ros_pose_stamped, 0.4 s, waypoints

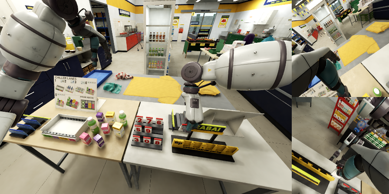R 544 -117 238, 12 2 -99, -99 -8 -12, 0, tips 21 48 153, 31 67 156, 5 70 154. L 700 380 480, 0 0 -100, -100 0 0, 119, tips 22 14 152, 30 -130 154, 6 -130 154. Base. Camera 199 18 642, 78 18 -60, 22 -98 0
right_pose: {position: {x: 0.5445, y: -0.1173, z: 0.2378}, orientation: {x: -0.734, y: 0.677, z: -0.037, w: 0.050}}
right_gripper: {position: 0.0000}
right_thumb: {thumb_x: 0.0212, thumb_y: 0.0481, thumb_z: 0.1533}
right_index: {index_x: 0.0308, index_y: 0.0672, index_z: 0.1557}
right_middle: {middle_x: 0.0054, middle_y: 0.0696, middle_z: 0.1541}
left_pose: {position: {x: 0.6997, y: 0.3797, z: 0.4796}, orientation: {x: 0.707, y: -0.707, z: 0.002, w: 0.001}}
left_gripper: {position: 0.1190}
left_thumb: {thumb_x: 0.0215, thumb_y: 0.0137, thumb_z: 0.1519}
left_index: {index_x: 0.0299, index_y: -0.1297, index_z: 0.1536}
left_middle: {middle_x: 0.0058, middle_y: -0.1302, middle_z: 0.1545}
base: {forward: 0.0000, left: 0.0000, turn_left: 0.000}

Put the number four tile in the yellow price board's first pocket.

right_pose: {position: {x: 0.5410, y: -0.1635, z: 0.1883}, orientation: {x: -0.733, y: 0.676, z: -0.043, w: 0.050}}
right_thumb: {thumb_x: 0.0233, thumb_y: 0.0661, thumb_z: 0.1469}
right_index: {index_x: 0.0295, index_y: 0.0531, index_z: 0.1504}
right_middle: {middle_x: 0.0058, middle_y: 0.0642, middle_z: 0.1516}
left_pose: {position: {x: 0.6995, y: 0.3807, z: 0.4792}, orientation: {x: 0.707, y: -0.707, z: 0.002, w: 0.001}}
base: {forward: -0.0001, left: 0.0003, turn_left: 0.000}
